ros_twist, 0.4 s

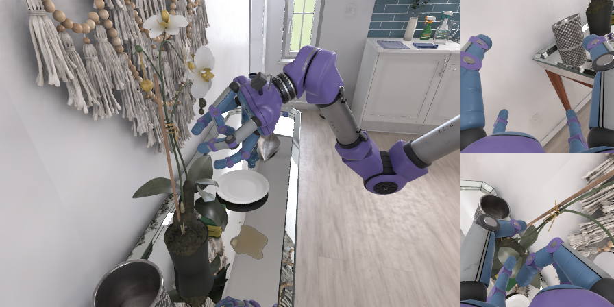R 681 -241 1196, 86 28 -43, 31 -95 0, 59, tips 0 -39 178, -26 0 113, 0 40 179, -80 0 179. L 640 337 906, 77 -63 -7, -58 -74 35, 195, tips 0 110 179, 110 0 179, 0 -110 179, -110 0 179. Camera 584 248 1466, 7 -84 -54, -100 -6 -3

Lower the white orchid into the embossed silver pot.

right_twist: {linear: {x: 0.073, y: 0.028, z: 0.003}, angular: {x: 0.00, y: 0.00, z: 0.00}}
right_gripper: {position: 0.059}
right_thumb: {thumb_x: 0.000, thumb_y: 0.000, thumb_z: 0.000}
right_index: {index_x: 0.000, index_y: 0.000, index_z: 0.000}
right_middle: {middle_x: 0.000, middle_y: 0.000, middle_z: 0.000}
right_ring: {ring_x: 0.000, ring_y: 0.000, ring_z: 0.000}
left_twist: {linear: {x: 0.000, y: 0.000, z: 0.000}, angular: {x: 0.00, y: 0.00, z: 0.00}}
left_gripper: {position: 0.195}
left_thumb: {thumb_x: 0.000, thumb_y: 0.000, thumb_z: 0.000}
left_index: {index_x: 0.000, index_y: 0.000, index_z: 0.000}
left_middle: {middle_x: 0.000, middle_y: 0.000, middle_z: 0.000}
left_ring: {ring_x: 0.000, ring_y: 0.000, ring_z: 0.000}
